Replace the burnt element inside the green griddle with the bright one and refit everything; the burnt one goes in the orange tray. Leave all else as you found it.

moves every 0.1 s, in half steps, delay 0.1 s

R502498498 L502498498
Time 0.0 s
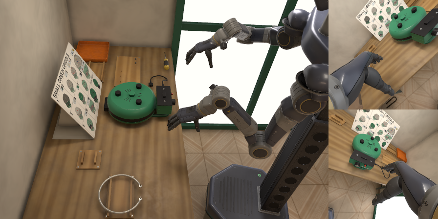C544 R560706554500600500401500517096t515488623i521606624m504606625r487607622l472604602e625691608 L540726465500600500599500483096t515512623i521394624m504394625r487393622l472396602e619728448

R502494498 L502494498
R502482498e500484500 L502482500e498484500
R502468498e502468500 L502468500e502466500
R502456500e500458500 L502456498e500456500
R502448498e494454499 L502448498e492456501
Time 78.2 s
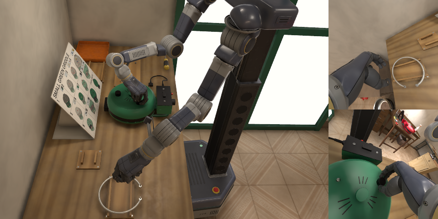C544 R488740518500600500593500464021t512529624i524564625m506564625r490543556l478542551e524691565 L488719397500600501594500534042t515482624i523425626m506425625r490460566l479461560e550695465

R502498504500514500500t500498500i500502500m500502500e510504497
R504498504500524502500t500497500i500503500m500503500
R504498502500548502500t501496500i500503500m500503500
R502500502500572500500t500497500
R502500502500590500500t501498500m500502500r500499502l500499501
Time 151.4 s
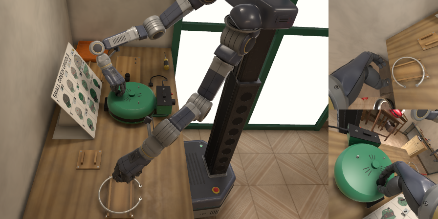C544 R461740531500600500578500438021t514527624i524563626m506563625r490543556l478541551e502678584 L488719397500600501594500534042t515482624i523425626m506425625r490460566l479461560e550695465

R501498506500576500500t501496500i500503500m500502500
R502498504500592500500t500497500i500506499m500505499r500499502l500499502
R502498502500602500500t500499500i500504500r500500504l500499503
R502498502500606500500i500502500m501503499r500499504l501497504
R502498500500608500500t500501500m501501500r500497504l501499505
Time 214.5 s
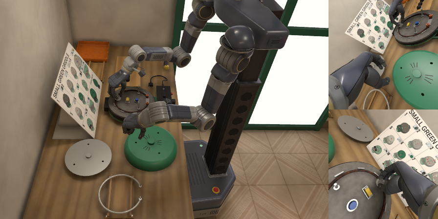C544 R461744531500600499415500447009t515534625i524557625m506559625r490540560l479539554e538722592 L489730455500600500583500444035t515478624i524428625m506429625r490460566l479461559e559721475

R502432504500504500500t502515495i498493498r500501498l500501498
R501438508500506500500
R501460524500506498500i498492497m500494497r500501499l500501499
R503482545500506498500r500501499l500501499
R504496573500508500500
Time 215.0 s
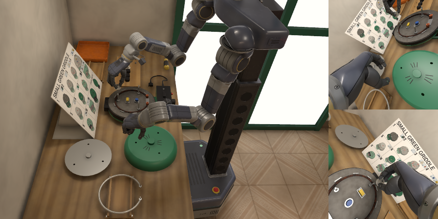C544 R461730533500600499413500450008t515535624i524558626m506559625r490541557l479540552e532720591 L489731455500600500583500444035t515478624i524428625m506429625r490460566l479461559e559721475

R503504595500512500500
R502508609500512500500r499501499l500501499
R502510619502514500500
R504514623502514500500
R502518621500514500500
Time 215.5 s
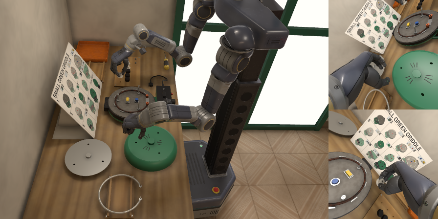C544 R461731563500600500408500461008t515535624i523558626m506559625r490542556l478542551e546724595 L489730455500600500583500444035t515478624i524428625m506429625r490460566l479461559e559721475

R502526619500514500500
R503534617502514500500
R503540615502514500500
R503542615500514500500
R503542615500514500500
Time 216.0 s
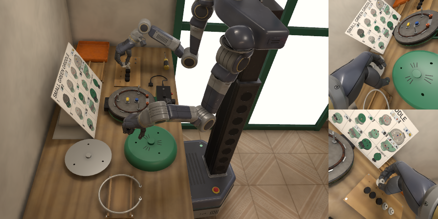C544 R462740596500600500403500474008t515535624i523558626m506559625r490542556l478542551e554725595 L489730455500600500583500444035t515478624i524428625m506429625r490460566l479461559e559721475

R503540615500514500500
R503538615502514500500
R503540613502512500500
R502536605500512500500
R504532591500512500500e481496526
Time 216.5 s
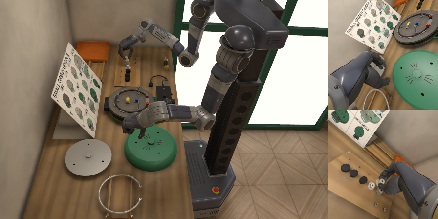C544 R462751625500600500401500485008t515535624i523558626m506559625r490542556l478542551e551724597 L489730455500600500583500444035t515478624i524428625m506429625r490460566l479461559e559721475

R502528569502508500500
R503524545502506500500t501513496i499491497r500501500
R501526522
R501530506
R502528500
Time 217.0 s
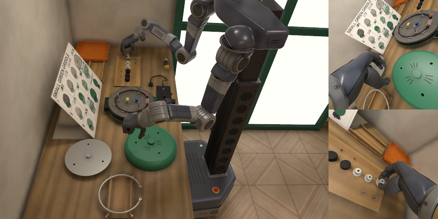C544 R462760642500600500400500493008t515535624i524557626m506559625r490543556l478542551e547724601 L489730456500600500583500444035t515478624i524428625m506429625r490460566l479461559e559721475

R502522498
R502510498
hold
R502500500
hold
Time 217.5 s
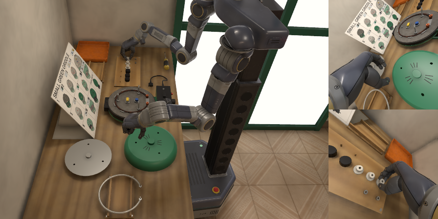C544 R462764642500600500400500493008t515535624i524557625m506559625r490543556l478542551e548724600 L489730456500600500583500444035t515478624i524428625m506429625r490460566l479461559e559721475

hold
Rt501507498i499496499m500497499 L502482502t500496500i500504500m501505500
Rt500499500i500499500m500499500 L503466506500502500500
Rt500499500i500502500m500502500 L505468523500508500500t500496500i500504500m500505500
Rt500498500i500503500m500503500 L507482541500512500500t500501500i500499500m500501500
Rt500497500i500504500m500504500 L509500561500516500500t500496499i500502499m500502499r500500499l500500499
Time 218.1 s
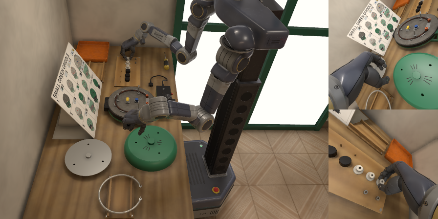C544 R462764642500600500400500493011t514533625i524558626m506559625r490543556l478542551e548724601 L489725458500600500581500441026t515474624i524432625m507433625r490460566l479461559e557720474

Rt500492500i500510500m500508500r500499502l500499501 L513514580500522500500t500498500i500502500m500501500r500500501l500500501
Ri500511500r500500504l501497503 L515522598500528500500t500498500i500501500m500501500r499500500l501500500
R502498500t501496500i499507500r500499503l500499504 L516524609500530500500t500495499i500502500m500503499r500500498l501499498
R502488500i500502500r500498506l500499503 L515522612500530500500t500499500i500501500m500499500r500500501l501500500
R502476498i500499500r500498505l501499505 L515516612500532500500t500498500m500501500r500500501
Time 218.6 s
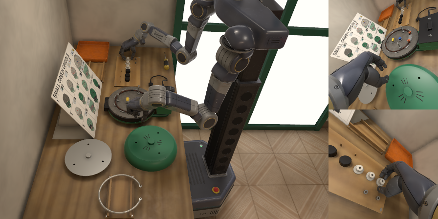C544 R462764642500600500400500493029t515525625i524570625m506568625r490542560l478540554e548724601 L493730485500600499564499423020t515470623i524434625m506436624r490460565l479461558e565723482

R502462498r500499505 L517510613502532500500t500502501m500498501l500500501
R502452498r500500502l501500504 L517504613502530500500t500498500i500501500m500501500
R505448491500494500500r500500502l500500502 L516500607502528502500t500501500i500500501m500499500
R510448479500486500500r500500501 L515500596502526502500t500501500
R516456466500476500500 L513506576500522500500
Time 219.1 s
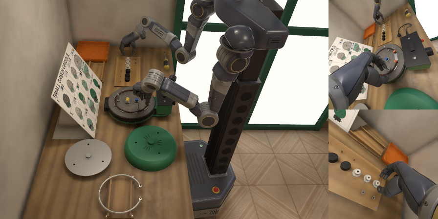C544 R463753641500600500401500489028t515525625i524568625m506568625r490540566l479539559e547723602 L497732516500600500539500408020t515470624i524435626m506435625r490460566l479461559e565724484

R523462454500470500500 L510514555500516500500
R529460441498462500500 L507526531502508500500i500500499
R532454433498454500500 L505532513502504500500
R534452429500452500500 L504520502
R534452429500452500500
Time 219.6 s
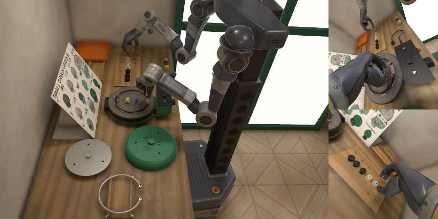C544 R470741626500600500410500456028t515525625i524568625m506568625r490540566l479539560e547724601 L498738527500600500528499404022t515471624i524435625m506435625r490460566l479461559e567724485

R532458435498456500500 L500500498
R526462445498462500500
R521472460500472498500
R513482473500482498500
R508490485498490500500
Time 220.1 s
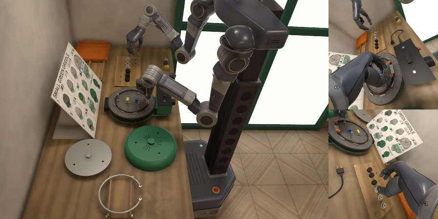C544 R476732612500600500430500429028t515525625i524568625m506568625r490540566l479539560e546723602 L498738527500600500528500404022t515471624i524435625m506435625r490460566l479461559e567724485

hold
hold
hold
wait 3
R502498496
L504500496
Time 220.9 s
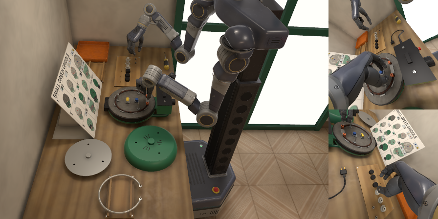C544 R477730610500600500433500426028t515525625i524568625m506568625r490540566l479539560e546723602 L498738527500600500528500404022t515471624i524435625m506435625r490460566l479461559e567724485

hold
L502498498
hold
hold
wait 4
L502514500
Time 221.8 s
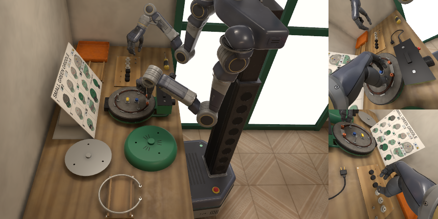C544 R477730610500600500433500426028t515525625i524568625m506568625r490540566l479539560e546723602 L498738527500600500528500404022t515471624i524435625m506435625r490460566l479461559e567724485

L502530500
L502542500
L502546500
L502540498
L502526498
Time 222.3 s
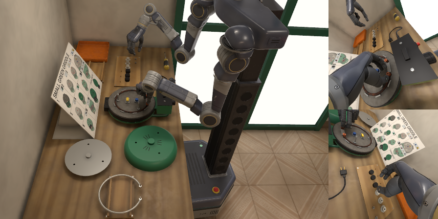C544 R477730610500600500433500426028t515525625i524568625m506568625r490540566l479539560e546723602 L498747527500600500528500404022t515471624i524435625m506435625r490460566l479461559e571725486

L502514498
hold
hold
hold
Lt500496500i500504500m500504500
hold
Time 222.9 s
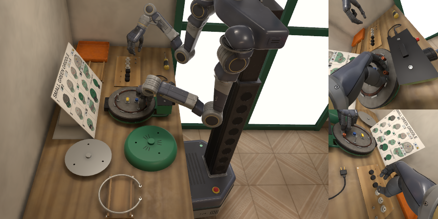C544 R477730610500600500433500426028t515525625i524568625m506568625r490540566l479539560e546723602 L498750527500600500528500404021t515471624i524435625m506435625r490460566l479461559e573725486

Lt500496500i500504500m500505500
Lt500497500i500504500m500505500
Lt500497500i500504500m500505500
Lt500496500i500504500m500505500
Lt500502500i500504500m500505500
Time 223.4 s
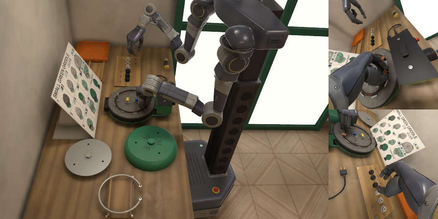C544 R477730610500600500433500426028t515525625i524568625m506568625r490540566l479539560e546723602 L498750527500600500528500404009t515466624i524441625m506443625r490460566l479461559e573725486

Li500504500m500505500
Lt500499500i499500500m500503500
Lt500492498i499501499m500501498r500500499
Lt501487496i499503498m499503497r500500497l500500497
L502496500t501489497
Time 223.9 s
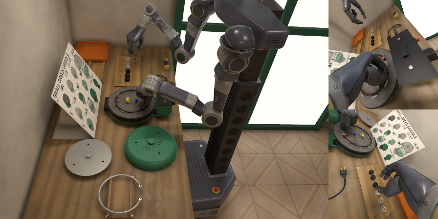C544 R477730610500600500433500426028t515525625i524568625m506568625r490540566l479539560e546723602 L498750527500600500528500404005t515465624i523444625m506446625r490460565l479461558e573725486

L502486500t501492498i499505499r500500497
L502474498r500500497l501499498
L502462498i499505498l501499498
L502452500i499506498m500504499r500500497l501499498
L502438500t500492498l500500498
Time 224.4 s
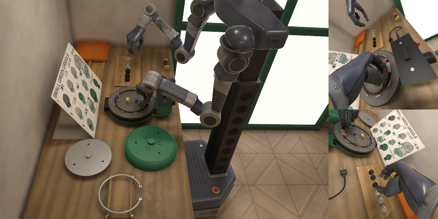C544 R477730610500600500433500426028t515525625i524568625m506568625r490540566l479539560e546723602 L498742527500600500529500404004t515464624i523444625m506447624r490460560l479460555e569724485

L502430496r500499497l500500498
L502438484500494500500
L502454468500488500500t501491497i499504498r500499498l500499498
L504478450500482500500
L503496436500476500500
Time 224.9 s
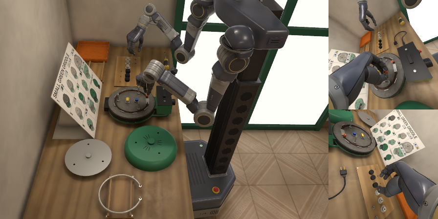C544 R477730610500600499433500426028t515525625i524568625m506568625r490540566l479539560e546723602 L498729520499600500537500407004t515464624i523444625m506447625r490459557l478459552e564724484

L503506418500468500500r499499499l500499499
L501510401500462500500
L502510396500460500500
L502508394500460500500
L502510394500460500500
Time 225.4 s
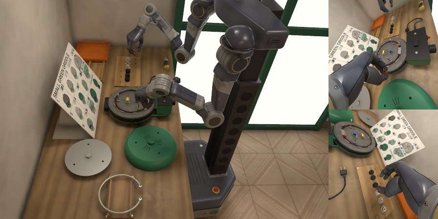C544 R477730610500600500433500426028t515525625i524568625m506568625r490540566l479539560e546723602 L498731494500600500567501426004t515464624i523444625m506447625r490458556l478458551e573725486

L502512394498460500500i500505498r500499499
L502512394498458500500
L502510396500458500500
L502510396500460500500
L502510396498460500500t501490497i498505498
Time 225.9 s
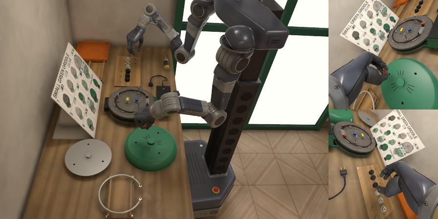C544 R477730610500600500433500426028t515525625i524568625m506568625r490540566l479539560e546723602 L498734464500600501590501457004t515464624i524444625m506447625r490457556l478458551e573725485

L502510396498460500500t501491498m500504498
L502512396500460500500t501490497i498506498m500505497
L500510395500458500500t501491498i499505499m500504498
L502510396498458500500t501489496i499506498m500504498
L502510396498460500500t501488496i499507498m500505498
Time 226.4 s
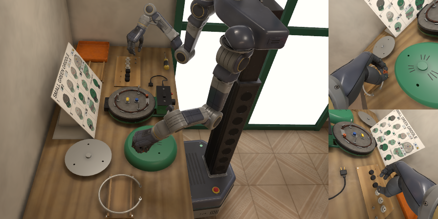C544 R477730610500600500433500426028t515525625i524568625m506568625r490540566l479539560e546723602 L498737435500600501600500496004t515464624i523444625m506447625r490457556l478458551e567724480

L502510396498460500500t501487495i499507497
L502510398498460500500
L503510402498462502500t501488496m499506497
L502508416498466502500
L502510434498472500500
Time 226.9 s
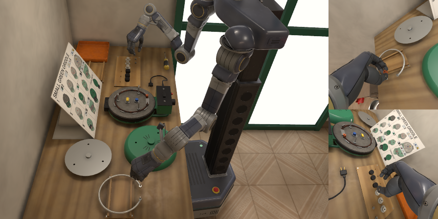C544 R477730610500600500433500426028t515525625i524568625m506568625r490540566l479539560e546723602 L498740409500600500596500529003t515463624i524444625m506447625r490457556l478458551e561721473

L501526456498482500500
L501540474498490500500
L501542488
L502536496500498500500t501492498i498505498m500503498
L502522500
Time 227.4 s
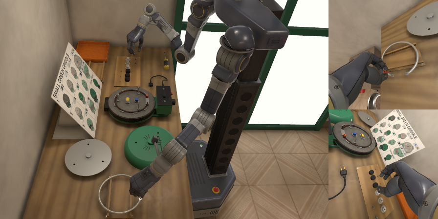C544 R477730610500600500433500426028t515525625i524568625m506568625r490540566l479539560e546723602 L498749400500600500591500541003t515464624i524444625m506447625r490457556l478458551e559720471

hold
Lm500503499
hold
hold
hold
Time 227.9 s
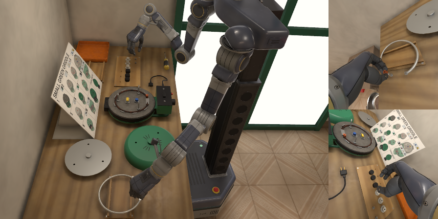C544 R477730610500600500433500426028t515525625i524568625m506568625r490540566l479539560e546723602 L498751400500600500591500541004t515464624i523444625m506447625r490457556l478458551e560721472

hold
L502498502
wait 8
L504510500
L506522501
L504522500
L502516500
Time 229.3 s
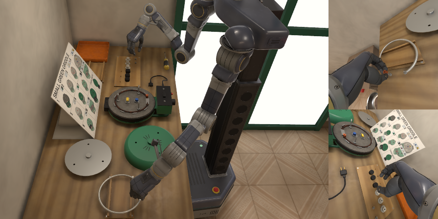C544 R477730610500600500433500426028t515525625i524568625m506568625r490540566l479539560e546723602 L499754400501600500591499541004t515464624i523444625m506447625r490457556l478458551e561721472

L502512500
L502508500
L502508500
L502510502500500502500
L502512502
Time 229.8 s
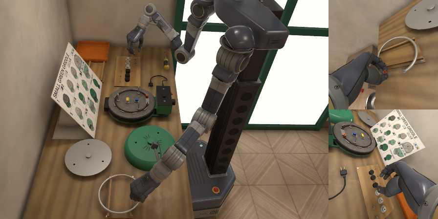C544 R477730610500600500433500426028t515525625i524568625m506568625r490540566l479539560e546723602 L499757400500600500591500541004t515464624i523444625m506447625r490457556l478458551e561721473

L502512500
L502508500
hold
hold
hold
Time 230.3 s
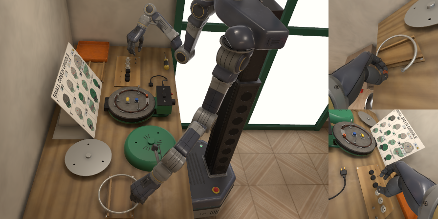C544 R477730610500600500433500426028t515525625i524568625m506568625r490540566l479539560e546723602 L499760400500600500591500541004t515464624i523444625m506447625r490457556l478458551e562722473

hold
Lt500495498i500502499m500502499
Lt500501500i500501500m500501500
Lt500502500i500499500m500498500
Lt500503500i500497500m500497500
Lt500503500i500496500m500495500
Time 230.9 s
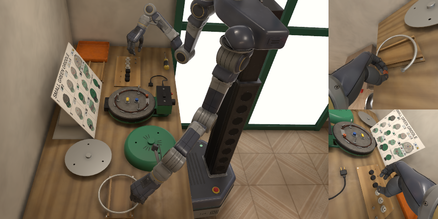C544 R477730610500600500433500426028t515525625i524568625m506568625r490540566l479539560e546723602 L499760400500600500591500541007t515466624i523443625m506446625r490457556l478458551e562722473

Lt500506500i500492500m500490500r500501502l500501501
Lt500504500i500495500r500502506l501503503
L502496500i500496500r500501504l500501504
L502486500l501502504
L502476502r500501505l501501505
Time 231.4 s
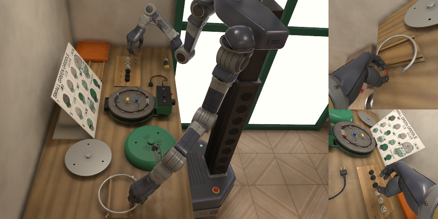C544 R477730610500600500433500426028t515525625i524568625m506568625r490540566l479539560e546723602 L499759400500600500591500541021t515471624i523435625m506435625r490459560l478460554e562722473

L501468506500502500500
L501464512498506500500r500501504
L501470530500510500500r500500502l500500502
L502480551500516500500
L502480573500526500500
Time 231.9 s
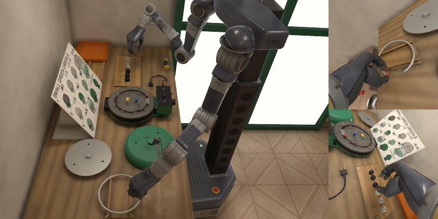C544 R477730610500600500433500426028t515525625i524568625m506568625r490540566l479539560e546723602 L499752403500600500593501538022t515472624i523435625m506435625r490460565l479461559e562722474

L500478591502532500500
L499478600502536500500
L500478605500538500500
L500476607500538500500
L500476607502538498500
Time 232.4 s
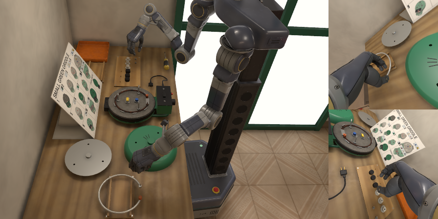C544 R477730610500600500433500426028t515525625i524568625m506568625r490540566l479539560e546723602 L498746428499600499600501508022t515472624i523435625m506435625r490460566l479461560e569724482

L500476607502538498500
L500476605500538500500
L500476605502536500500
L500478605502536500500
L500476605502538500500
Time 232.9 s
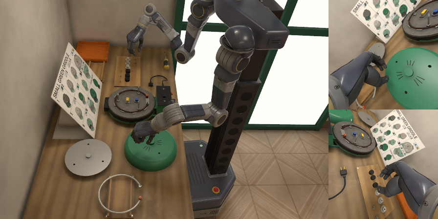C544 R477730610500600500433500426028t515525625i524568625m506568625r490540566l479539560e546723602 L498739461500600499595500469022t515472624i523435625m506435625r490460566l479461560e577725488

L500476605502538500500
L500476605500538500500
L500478605500538500500
L500482607502538500500
L500488607502536500500
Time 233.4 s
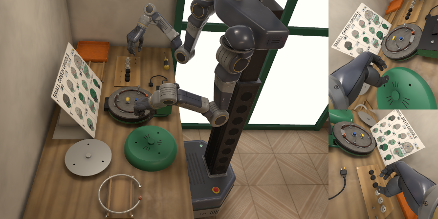C544 R477730610500600500433500426028t515525625i524568625m506568625r490540566l479539560e546723602 L498733487500600499580500439022t515472624i523435625m506435625r490460566l479461560e576725487

L500494607502536500500
L500498607502538500500
L502498607502538500500
L500498605500536500500
L501500599500534500500
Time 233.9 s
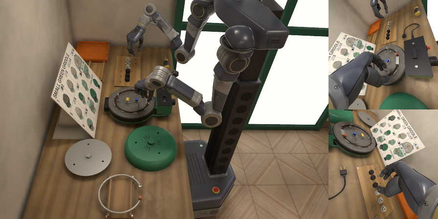C544 R477730610500600500433500426028t515525625i524568625m506568625r490540566l479539560e546723602 L497731521500600500550500413022t515472624i523435625m506435625r490460566l479461560e567724485

L502500589502530500500
L502506569502524500500
L500516550502518502500
L501526528502510502500
L503530510502504500500
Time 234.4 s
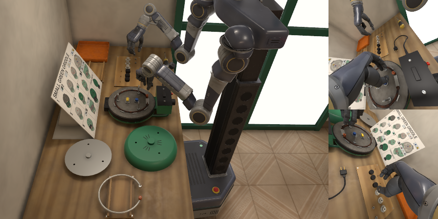C544 R477730610500600500433500426028t515525625i524568625m506568625r490540566l479539560e546723602 L497734541500600500528500404022t515472624i523435625m506435625r490460566l479461560e560723486

L502520502
hold
hold
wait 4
L502500496
hold
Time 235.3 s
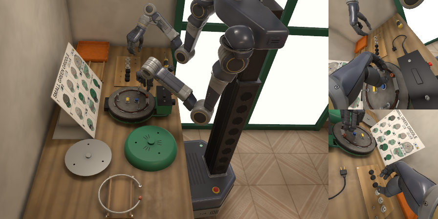C544 R477730610500600500433500426028t515525625i524568625m506568625r490540566l479539560e546723602 L497738542500600500527500404022t515472624i523435625m506435625r490460566l479461560e561723486

L502498496
hold
hold
hold
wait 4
L502514500
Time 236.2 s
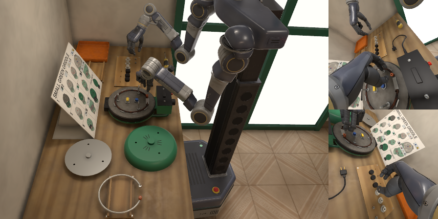C544 R477730610500600500433500426028t515525625i524568625m506568625r490540566l479539560e546723602 L497738541500600500527500404022t515472624i523435625m506435625r490460566l479461560e561723486

L504530500
L504542500
L502546500
L502540500
L502528498
